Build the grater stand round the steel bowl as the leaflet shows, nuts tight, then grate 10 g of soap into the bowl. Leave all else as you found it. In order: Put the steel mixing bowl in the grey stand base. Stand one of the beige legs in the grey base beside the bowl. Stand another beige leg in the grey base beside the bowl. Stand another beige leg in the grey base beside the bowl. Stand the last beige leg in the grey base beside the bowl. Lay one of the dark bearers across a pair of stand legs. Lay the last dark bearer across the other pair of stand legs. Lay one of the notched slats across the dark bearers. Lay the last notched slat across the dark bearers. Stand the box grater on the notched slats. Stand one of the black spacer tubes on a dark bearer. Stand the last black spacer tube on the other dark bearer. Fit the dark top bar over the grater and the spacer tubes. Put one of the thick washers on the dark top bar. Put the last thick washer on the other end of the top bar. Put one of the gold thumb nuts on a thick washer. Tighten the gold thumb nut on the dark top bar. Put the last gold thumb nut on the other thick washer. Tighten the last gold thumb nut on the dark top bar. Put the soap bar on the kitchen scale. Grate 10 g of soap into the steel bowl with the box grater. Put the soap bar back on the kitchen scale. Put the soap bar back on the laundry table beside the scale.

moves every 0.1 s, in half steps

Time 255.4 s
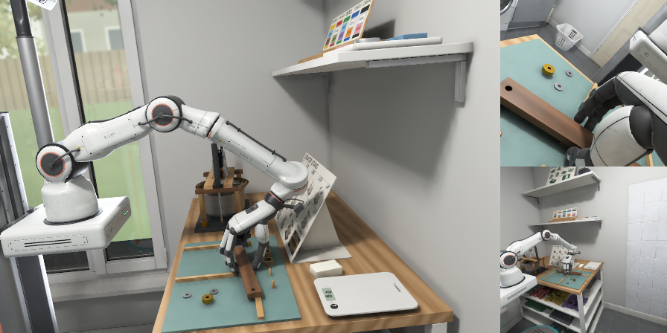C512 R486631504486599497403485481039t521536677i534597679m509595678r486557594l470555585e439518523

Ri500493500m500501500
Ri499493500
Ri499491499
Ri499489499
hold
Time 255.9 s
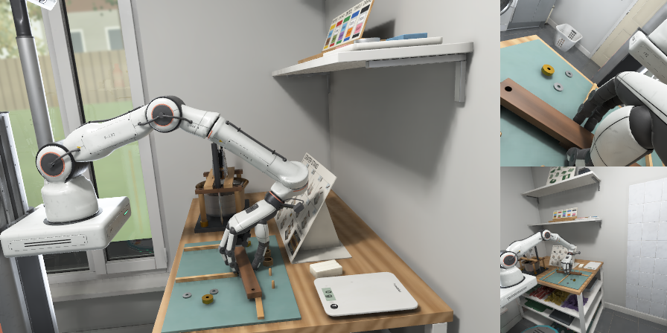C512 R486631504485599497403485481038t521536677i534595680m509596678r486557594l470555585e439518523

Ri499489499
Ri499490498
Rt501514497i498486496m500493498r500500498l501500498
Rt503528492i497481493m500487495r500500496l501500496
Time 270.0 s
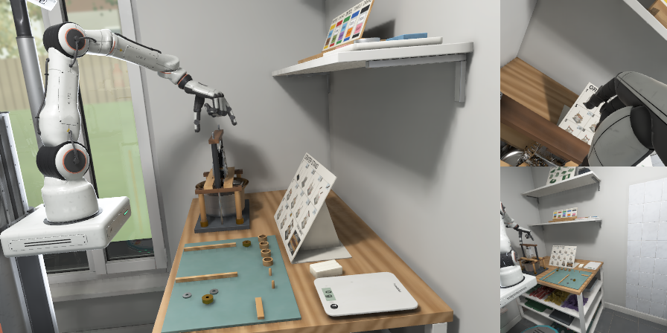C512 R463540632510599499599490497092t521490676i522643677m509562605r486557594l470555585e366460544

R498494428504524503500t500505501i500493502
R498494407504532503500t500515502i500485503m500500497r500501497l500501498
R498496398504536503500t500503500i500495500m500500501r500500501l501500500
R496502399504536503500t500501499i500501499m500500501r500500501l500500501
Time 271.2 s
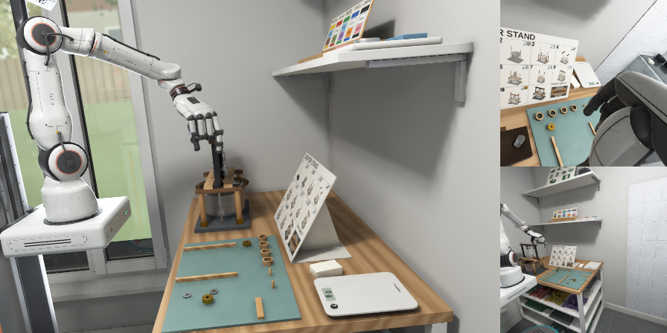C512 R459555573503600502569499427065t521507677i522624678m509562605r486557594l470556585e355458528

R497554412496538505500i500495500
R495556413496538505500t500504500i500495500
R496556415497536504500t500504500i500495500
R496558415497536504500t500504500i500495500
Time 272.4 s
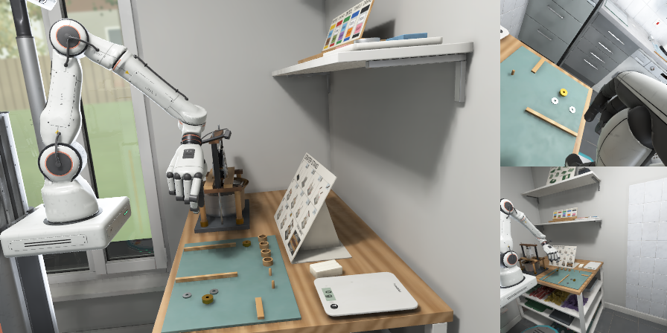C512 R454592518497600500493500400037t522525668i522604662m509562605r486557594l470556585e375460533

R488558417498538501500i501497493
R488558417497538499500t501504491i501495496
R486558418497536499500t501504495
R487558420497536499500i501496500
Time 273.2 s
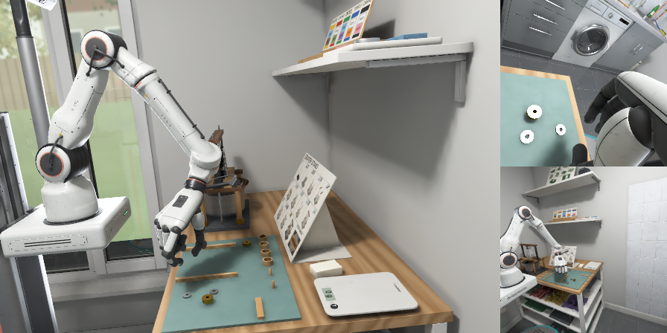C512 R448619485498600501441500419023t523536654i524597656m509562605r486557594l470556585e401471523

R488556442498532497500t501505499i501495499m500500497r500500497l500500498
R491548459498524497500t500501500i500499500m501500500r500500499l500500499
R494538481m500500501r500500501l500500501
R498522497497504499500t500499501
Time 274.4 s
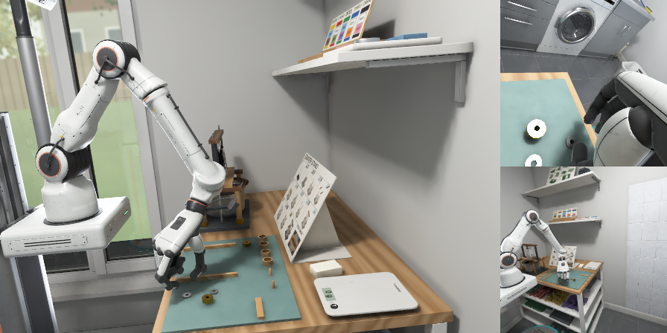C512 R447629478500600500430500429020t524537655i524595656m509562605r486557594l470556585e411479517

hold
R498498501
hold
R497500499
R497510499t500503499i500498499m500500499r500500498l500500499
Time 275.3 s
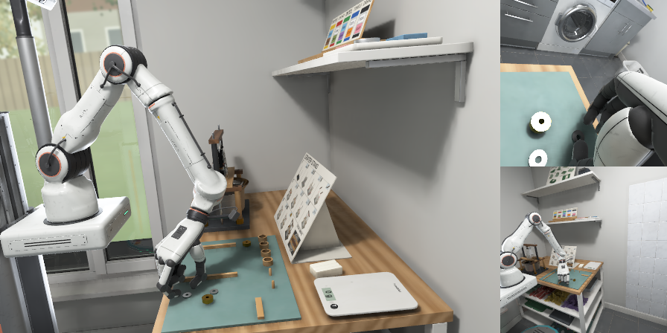C512 R447637478499600500430499429015t524541654i524592655m509562602r486557591l470556582e415483516

R500524500t500499501i500501501m500500502r500500502l500500502
R500512500t500498501r500500503l500500503
Rr500500503
Rl500499501
Rt501503500i500498501
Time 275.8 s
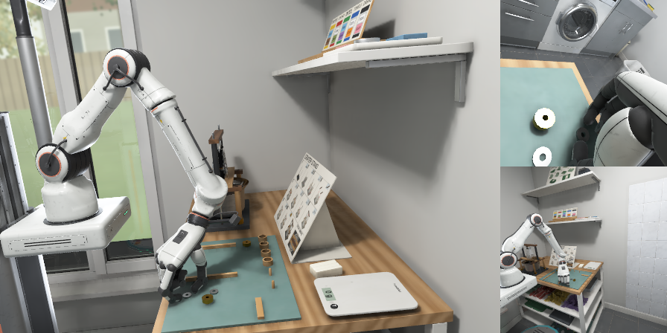C512 R447639478500600500430500429016t524540655i525593656m509562605r486557593l470556584e418485516

Rt501506500i500496501
Rl501500500
Ri500495500
Ri501495500
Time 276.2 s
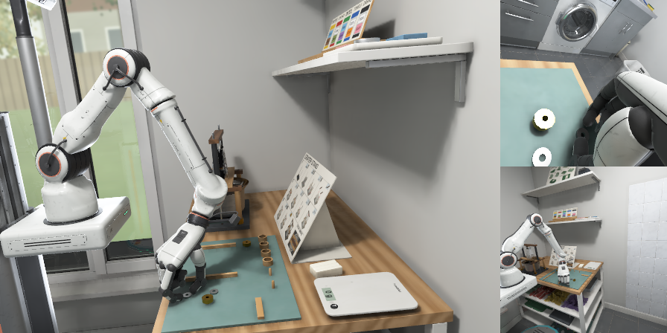C512 R447639478500600500430499429009t525545655i525589656m509562605r486557594l470555585e418485516

Rt500501500
Rt499502500i500496501
Rt500503500i500496501
Rt500504500i500496501
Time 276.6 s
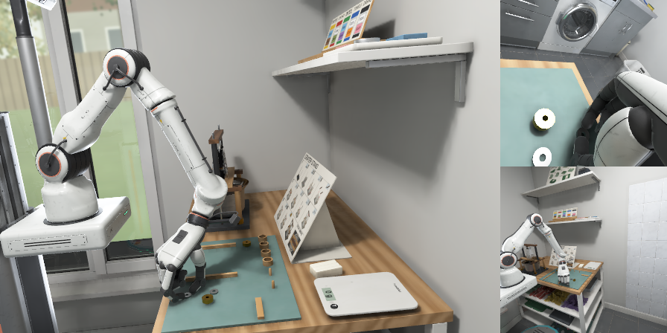C512 R447639478500600500430500429005t524547655i525585656m509562605r486557594l470555585e418485516

Rt500500499i500499500
Rt500503498i500497498m500500497r500501497l500501497
Rm500500495r500500496l501500496
Rt501504498i501496499r500500496l501501496
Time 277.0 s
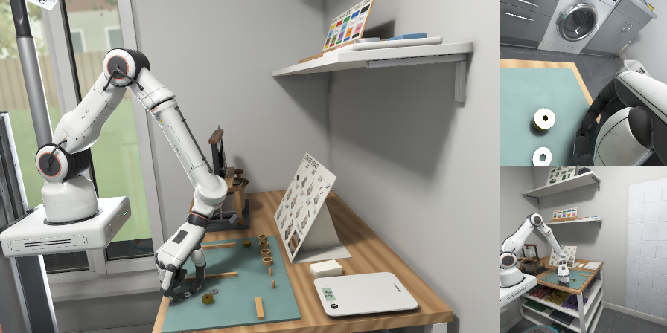C512 R447639478500600500430500429005t524547655i525584656m509562603r486557592l470556583e418485516

Rm500500495r500500496l501501496
Rm500500496r500500496
Rm500500496r500501496l500501497
Rm500500496r500501496l500501497
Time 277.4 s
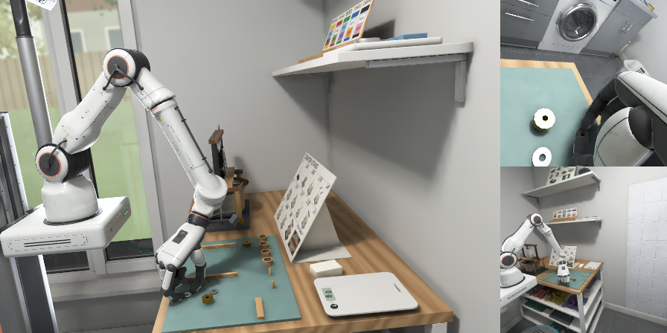C512 R447639478500600500430500429005t525547655i526584656m509562596r486557586l470557578e418485516

hold
R498496501m500501497r499501497l500501497
R498488501
R497482499m500501498r499502499
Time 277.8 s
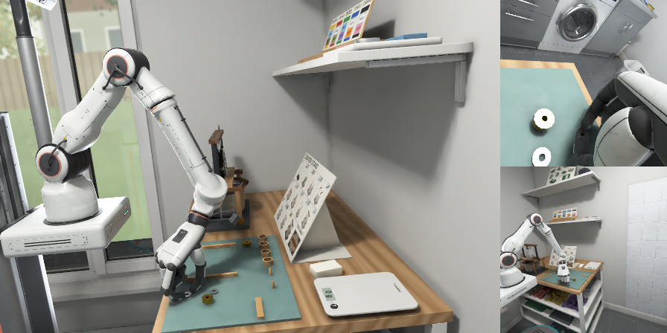C512 R447638478500600500430500429005t525547655i526584657m509563592r486558582l469559574e417484516

R497478499
R498476501
R500474504500498500500
R503466514501496502500
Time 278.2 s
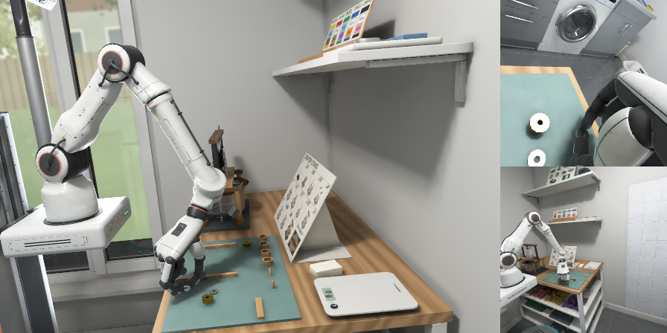C512 R447633479500600500430500428006t525547655i526584657m509563591r486560582l469559574e414481517

R508454530499492503500
R512440550497490504500
R515430567497488504500
R518426577499486503500
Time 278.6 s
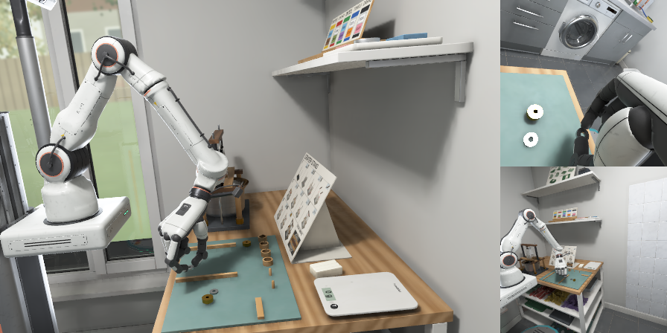C512 R450621488498600498435497424006t525547655i526584657m509563591r486560582l469559574e407475524

R516428578500486504500
R517428580502484503500
R517430580501486502500
R515430581501486502500
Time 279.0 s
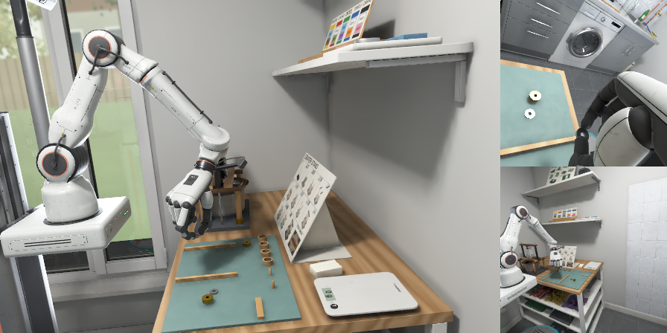C512 R454605506496600497444496417006t525547655i526584657m509563591r486560582l469559574e398469532

R514432582503486501500
R515432583503486501500
R514432582503486501500
R514432582503486501500
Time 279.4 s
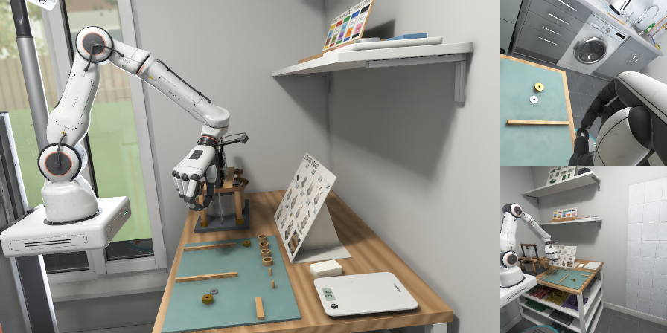C512 R457590523496600497453496412006t525547655i526584657m509563591r486560582l469559574e390466537

R510430584503486501500
R509432582503484501500
R510430584503484501500
R508430585502484499500
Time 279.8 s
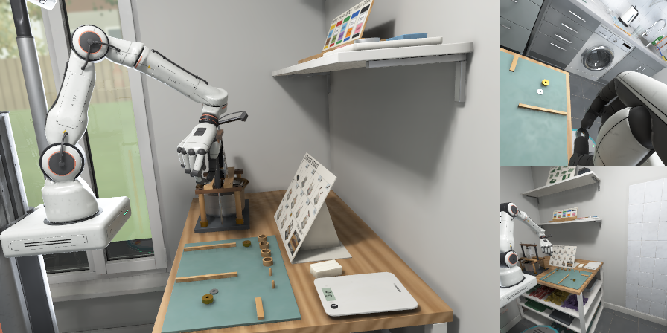C512 R460575542496600497464496407006t525547655i526584657m509563591r486560582l469559574e385464541

R507434583503486498500
R506432581503486498500
R506432584503484498500
R504434585503484498500
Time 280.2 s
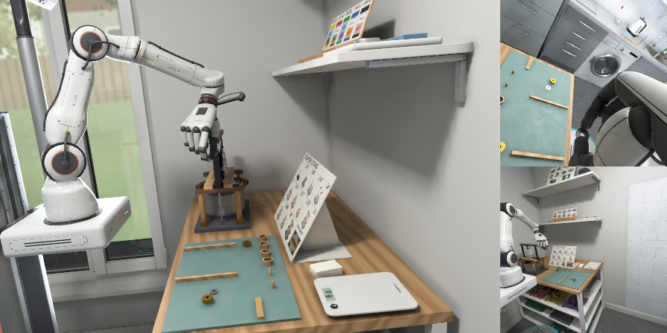C512 R462561560498600498474497403006t525547655i526584657m509563591r486560582l469559574e382464544

R504434585503484498500
R503436583503484498500
R502438586503482498500t499504499i500496497r500501499
R500444590503482498500
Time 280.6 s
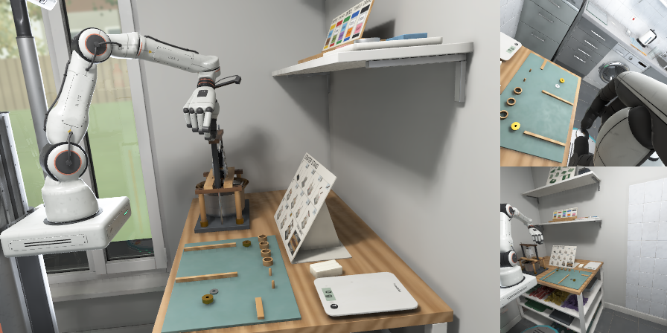C512 R463547579500600499487499401006t525547655i526584657m509563591r486560582l469559574e382465550

R499450592503482496500
R496464587501482497500
R495480576498482501500
R498504545
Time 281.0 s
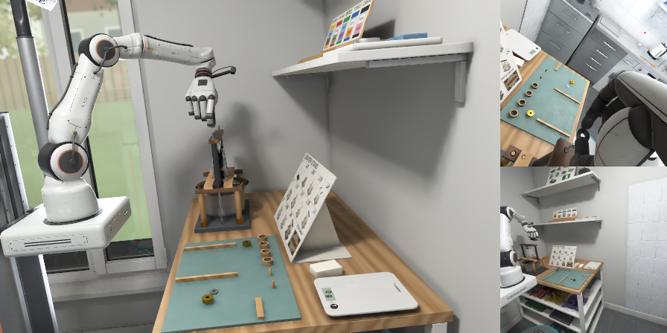C512 R463539596501600499498499400006t524546655i525584656m509563591r486560581l469559574e385469558

R501522513
R501518497
hold
hold
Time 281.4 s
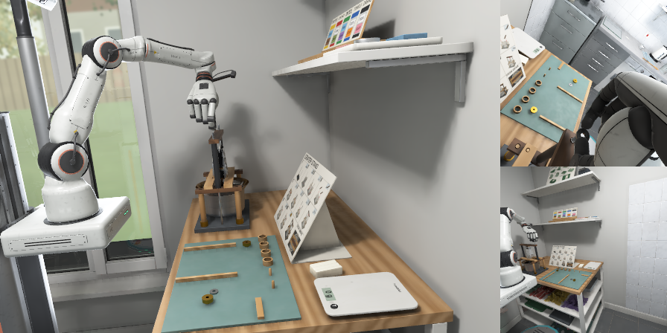C512 R463542600500600498501498400006t523546655i525584656m509563591r486560581l469559574e385469559

hold
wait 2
R498498497
R497498495
hold
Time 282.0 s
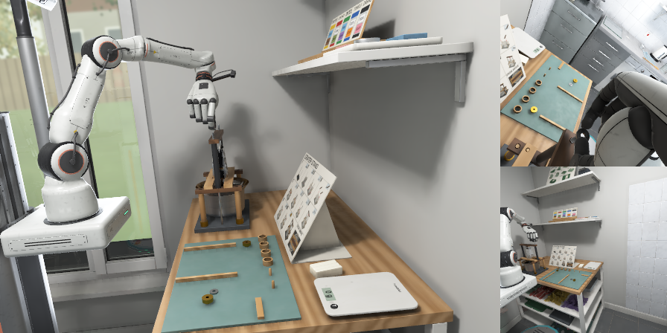C512 R463542599500600499501499400006t523546655i525584656m509563591r486560581l469559574e385469559

hold
Rt502505498i501497499
hold
R498502497t502506498i501496499
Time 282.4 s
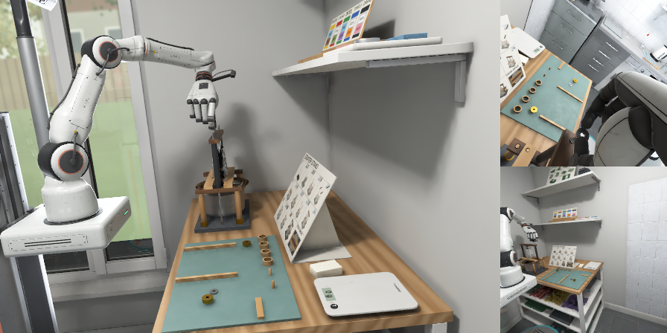C512 R463542599500600499501499400006t525547655i526584656m509563591r486560581l469559574e385469559

R500508496500498500500t500506497i500495498m500501499r500501499l500500499
R499512494m500501498r500501498
R498512497l500501499
R499506498
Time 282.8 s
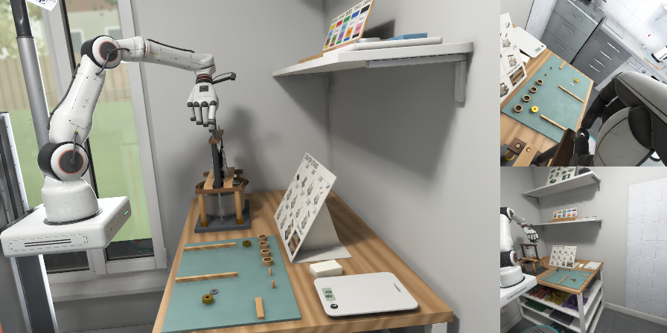C512 R463545599500600499502499400006t524547655i525584656m509564589r486561580l469559572e385469559

R500502500
R500500500
R497498499
R494498497
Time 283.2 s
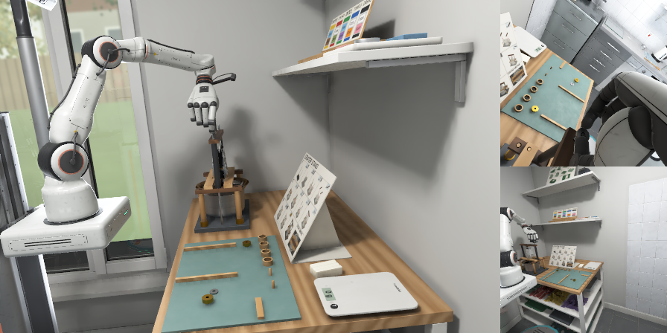C512 R463545599500600498502498400006t524547655i525584657m509564589r486561580l469560572e385469559

R494500494
R496500493
R500498491
R502498495
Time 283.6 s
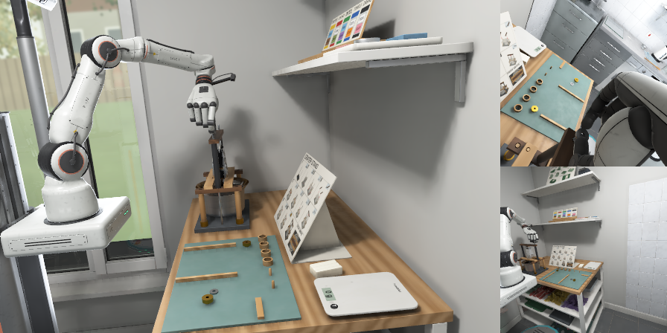C512 R463545599500600499502499400007t524546655i525583656m509564589r486561580l469560572e385469559

R503498496
R503500498
R499504498
R496506497
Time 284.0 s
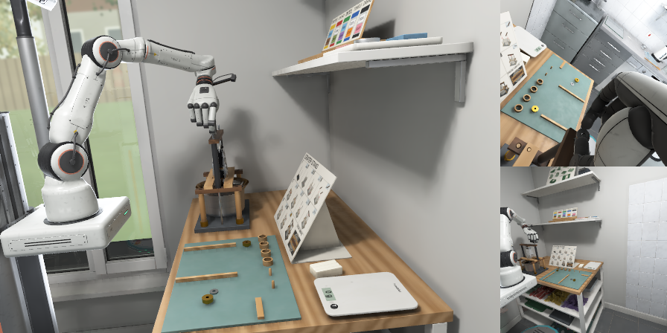C512 R463546599500600498502498400007t524546655i525583656m509564589r486561580l469560572e385469559

hold
hold
hold
R499506498
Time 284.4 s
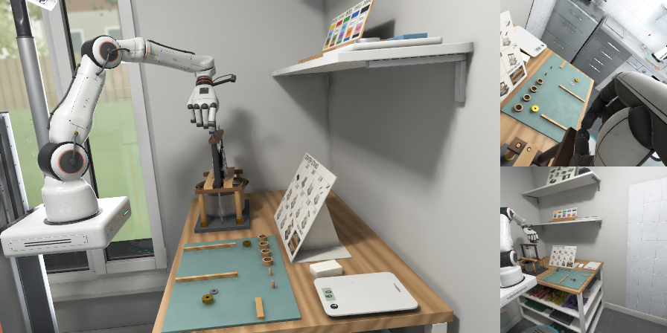C512 R463546599500600498502498400007t524546655i525583656m509564589r486561580l469560572e385469559

R499514498
R499516498
R499512498
R499506498
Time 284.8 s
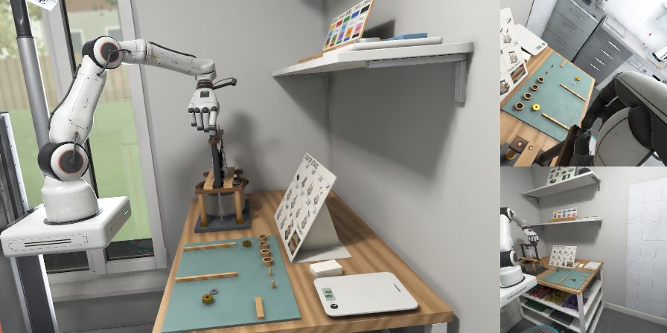C512 R463550599500600498502498400006t524546655i525583656m509564589r486561580l469560572e386470560

hold
hold
Rt502505498i501496498
Rt500502499i500499499
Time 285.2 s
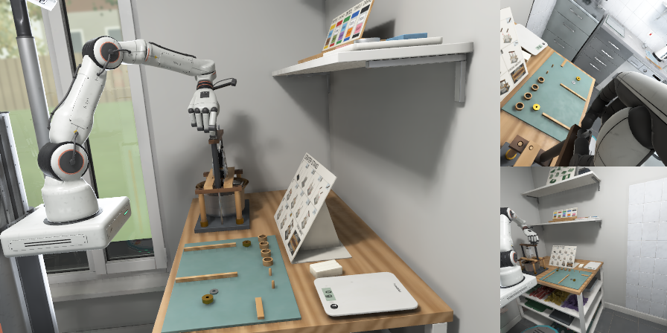C512 R463550599500600499502499400006t524546655i525584656m509564589r486561580l469560572e386470560

Rt500499500i500501500
Rt500498500
Rt500497500i500502500
Rt500494500i499508500m500498506r500500504l500500503
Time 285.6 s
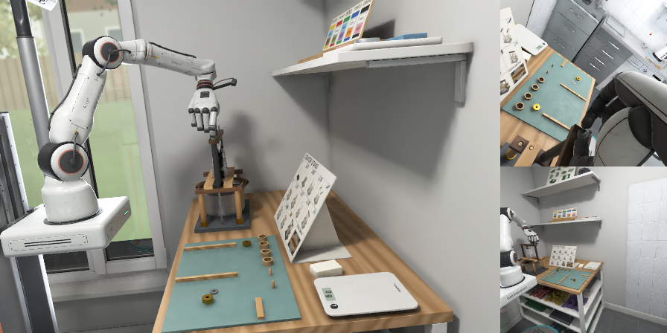C512 R463550599500600499502499400010t524544655i525586656m509564590r486561580l469560572e386470560

Ri499509500m500497510r500496508l501497507
Rm500498511r500498505l502495506
Rm500500508r500497506l501498506
Rm500501505r500498505l500501504
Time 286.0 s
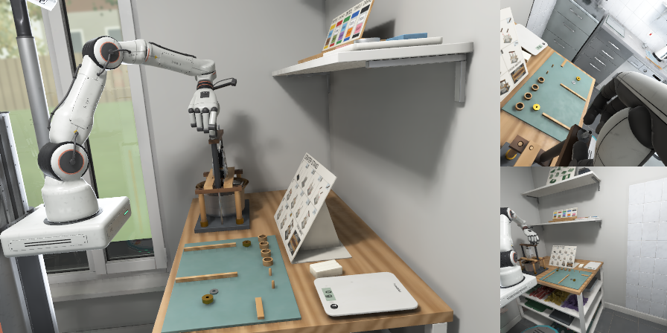C512 R463550599500600499502499400017t524539655i524594656m509561602r486558587l470555580e386470560

Rm500501503l500501504
Rm500500502r500500503
hold
Rr500501502l501499501
hold
R498496497
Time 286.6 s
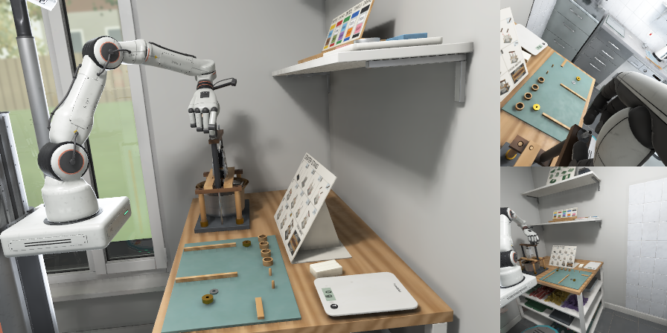C512 R463550599500600499502499400017t524539655i524594656m509562605r486557593l470556584e386470560

R498494497
R496488497
R497478499
R499462498
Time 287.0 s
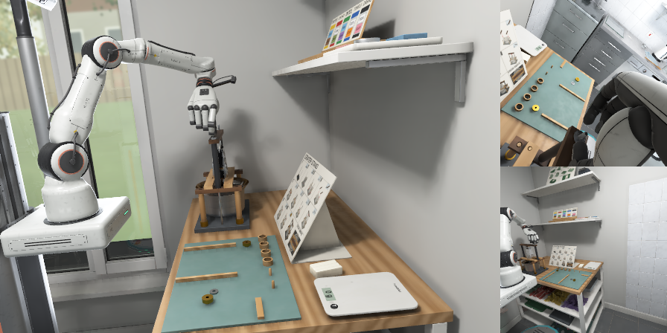C512 R463548599500600499502499400017t524539655i524594656m509562605r486557594l470556584e385469559

R499452498
R498460497
R498472497
R499486498
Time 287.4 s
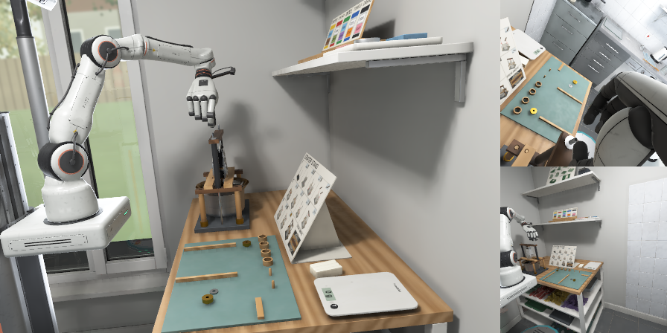C512 R463539599500600499502499400017t524539655i524594656m509562605r486557594l470556584e385469559

R499494498
hold
hold
R503500485502504499500t500498500i499502500
R510502469502510499500
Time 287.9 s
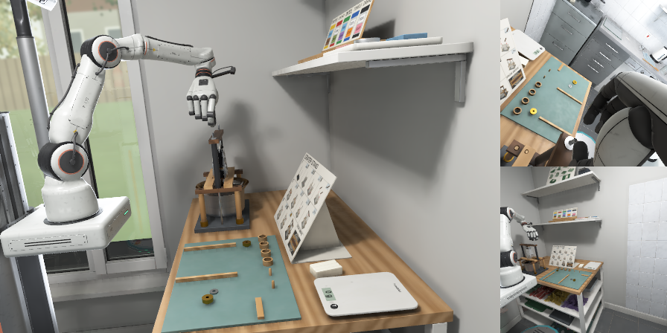C512 R463539599500600499502499400017t524539655i524594656m509562605r486557594l470556584e385469558

R521508443503518498500
R525518422503522498500
R523532409501526502500
R518542410500528504500
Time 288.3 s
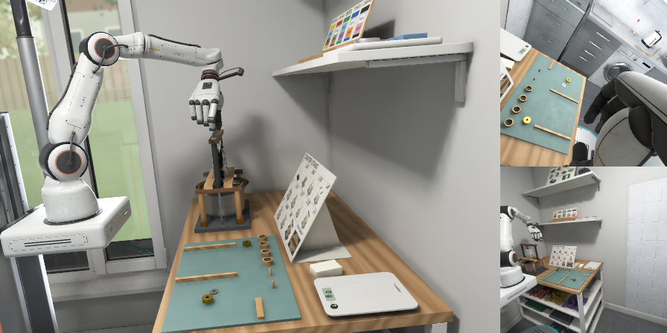C512 R468543583501600501485501401020t524538655i524596656m509562605r486557594l470556584e387467553

R515550412497528504500
R510554412497526504500
R507560409497526504500
R505560410497526504500
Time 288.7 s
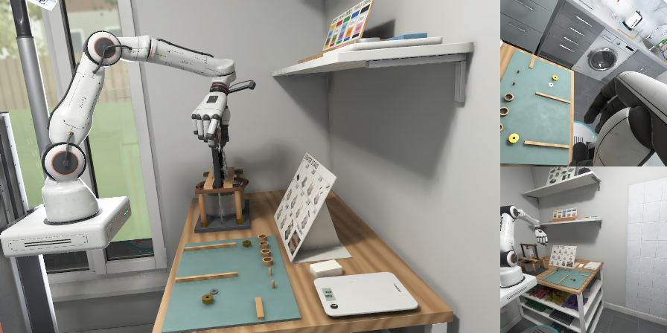C512 R470554567498600501467500406020t524538655i524596656m509562605r486557594l470556584e391468548

R503560416497526502500
R501562415497526502500
R500562413497526502500
R501560415497526502500
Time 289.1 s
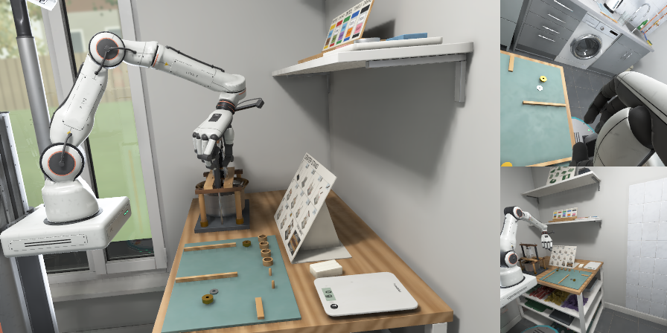C512 R471570546495600499447497415020t524538655i524596656m509562605r486557594l470556584e396469543

R499560416498524501500
R496562415498524501500
R494562416498524501500
R495562418497524499500
